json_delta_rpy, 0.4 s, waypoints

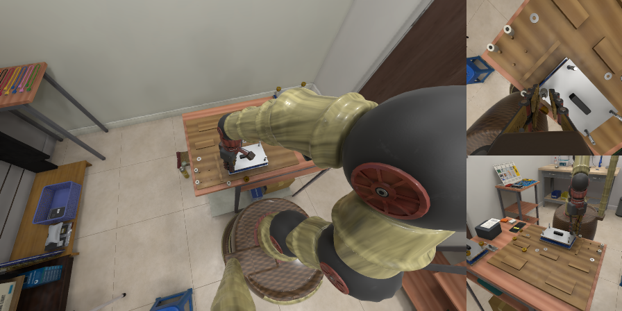R 348 118 81, 0 0 -100, 77 -64 0, 22. Camera 37 179 763, 46 -10 -88, -21 -98 0

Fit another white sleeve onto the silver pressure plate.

{"arm": {"position": {"x": 0.1, "y": 0.2, "z": 11.8}, "grip": 0.20}}
